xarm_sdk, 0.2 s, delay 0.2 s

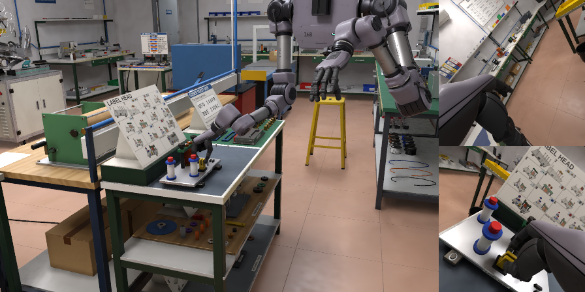R 452 -309 876, 4 -3 -100, 44 -90 4, 13, tips 15 32 124, 22 60 126, 5 60 126, -12 43 55, -28 40 51. L 438 231 1196, 13 16 -98, -99 11 -12, 96, tips 15 12 123, 26 -105 124, 5 -106 125, -16 -106 122, -40 -102 103. Base. Camera 1514 829 1424, -68 -67 -30, -69 72 -2
right.set_servo_cartesian([452.0, -308.7, 876.1, 177.4, -1.6, 26.1])
right.set_gripper_position(112)
right.move_thumb(14.8, 32.2, 123.9)
right.move_index(21.6, 60.0, 125.7)
right.move_middle(5.0, 59.8, 125.6)
right.move_ring(-11.8, 42.7, 55.4)
right.move_little(-27.7, 39.8, 50.8)
left.set_servo_cartesian([438.1, 230.5, 1195.5, -173.2, 10.0, -95.0])
left.set_gripper_position(850)
left.move_thumb(15.0, 12.0, 123.1)
left.move_index(25.9, -105.4, 124.4)
left.move_middle(5.0, -106.2, 125.3)
left.move_ring(-16.1, -106.3, 121.7)
left.move_little(-39.7, -102.0, 103.2)
base.move(0.0, 0.0, 0.0)

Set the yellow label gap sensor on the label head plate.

right.set_servo_cartesian([453.0, -309.0, 875.1, 177.4, -1.6, 26.1])
right.set_gripper_position(133)
right.move_thumb(14.8, 31.2, 123.9)
right.move_index(21.6, 61.0, 125.7)
right.move_middle(5.0, 60.8, 125.6)
right.move_ring(-11.5, 41.9, 55.9)
right.move_little(-27.5, 39.9, 50.7)
left.set_servo_cartesian([438.1, 230.5, 1195.6, -173.2, 10.0, -95.0])
base.move(0.1, 0.2, 0.0)
